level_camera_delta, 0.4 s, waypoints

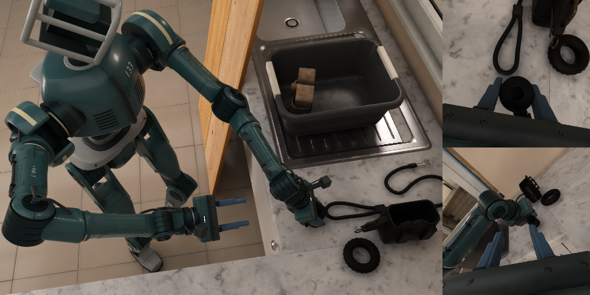R -2 986 452, 94 24 25, 10 50 -86, 45. L 219 1126 506, 54 84 1, 2 0 -100, 48. Camera 1180, -5 83 55, 100 6 0

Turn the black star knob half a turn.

R500500500500500500500 L499508500500500500490
